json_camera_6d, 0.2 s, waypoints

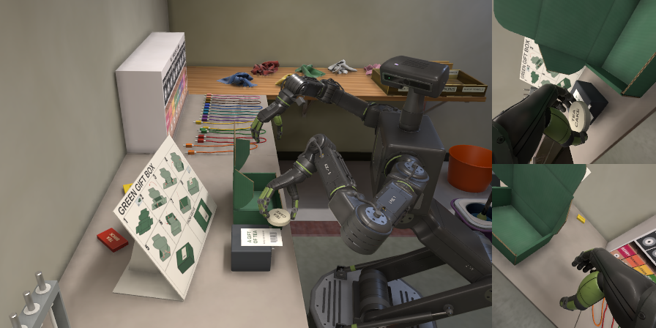R 83 -100 1520, -1 87 49, -97 12 -22, 69, tips 14 5 125, 21 88 126, 4 88 125, -12 89 122, -27 87 110. L 94 143 1143, -7 100 3, 99 7 -8, 61, tips 15 -8 124, 21 -84 125, 4 -82 125, -13 -78 122, -28 -87 109. Base. Camera 804, 2 -87 -49
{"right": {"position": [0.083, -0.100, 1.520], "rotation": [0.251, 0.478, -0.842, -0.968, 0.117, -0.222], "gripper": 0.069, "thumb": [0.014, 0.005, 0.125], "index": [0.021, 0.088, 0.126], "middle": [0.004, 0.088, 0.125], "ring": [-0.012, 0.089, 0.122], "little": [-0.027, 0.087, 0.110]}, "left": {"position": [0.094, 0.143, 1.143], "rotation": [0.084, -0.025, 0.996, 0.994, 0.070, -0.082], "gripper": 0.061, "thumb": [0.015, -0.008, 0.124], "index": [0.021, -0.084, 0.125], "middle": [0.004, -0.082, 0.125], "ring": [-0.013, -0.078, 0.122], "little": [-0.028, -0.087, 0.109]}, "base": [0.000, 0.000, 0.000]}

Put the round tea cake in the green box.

{"right": {"position": [0.083, -0.100, 1.520], "rotation": [0.251, 0.478, -0.842, -0.968, 0.117, -0.222], "gripper": 0.069, "thumb": [0.015, 0.005, 0.125], "index": [0.021, 0.088, 0.126], "middle": [0.004, 0.089, 0.125], "ring": [-0.012, 0.089, 0.122], "little": [-0.027, 0.091, 0.109]}, "left": {"position": [0.099, 0.117, 1.191], "rotation": [0.025, -0.022, 0.999, 0.999, 0.030, -0.024], "gripper": 0.046, "thumb": [0.016, -0.021, 0.124], "index": [0.021, -0.075, 0.124], "middle": [0.004, -0.078, 0.124], "ring": [-0.013, -0.078, 0.122], "little": [-0.028, -0.086, 0.109]}, "base": [0.000, 0.000, 0.000]}
